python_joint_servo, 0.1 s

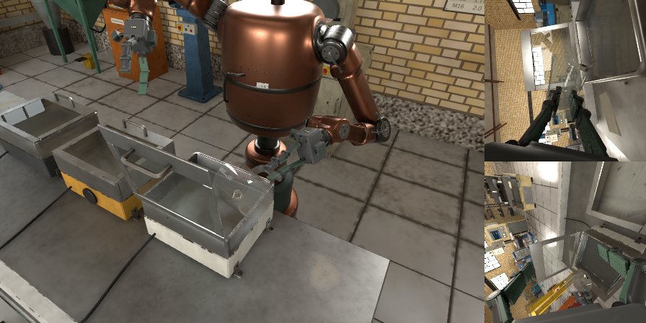R joints 132 82 -120 117 -85 31 -58, 577 -156 1319, 66 38 -64, -56 -32 -77, 136. L joints -13 32 -7 141 16 -35 85, 524 280 1147, 94 -32 -12, 1 36 -93, 21. Torso joints 520. Camera 1167 569 1730, -67 -41 -62, -52 85 0
right.servo_j([2.303, 1.440, -2.100, 2.040, -1.486, 0.537, -1.011])
right.gripper.move(0.136)
left.servo_j([-0.234, 0.562, -0.119, 2.461, 0.284, -0.604, 1.487])
left.gripper.move(0.021)
torso.move(0.520)

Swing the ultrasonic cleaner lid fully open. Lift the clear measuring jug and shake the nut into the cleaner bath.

right.gripper.move(0.138)
left.servo_j([-0.238, 0.563, -0.138, 2.450, 0.260, -0.568, 1.446])
left.gripper.move(0.000)
